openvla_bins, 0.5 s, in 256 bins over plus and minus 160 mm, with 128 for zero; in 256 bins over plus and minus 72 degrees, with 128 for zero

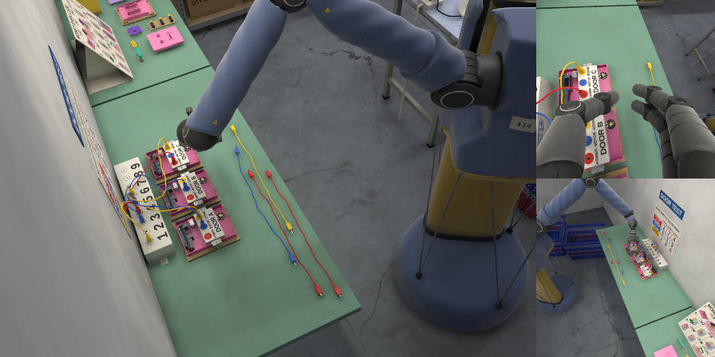R -215 -131 1673, -1 -2 100, 98 -21 0, 20, tips 0 -22 177, 15 20 179, -15 21 178. Base. Camera 1375, -8 -62 -78

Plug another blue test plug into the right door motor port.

176 120 174 163 126 95 33 128 128 128 128 128 128 128 128 128 128 128 128
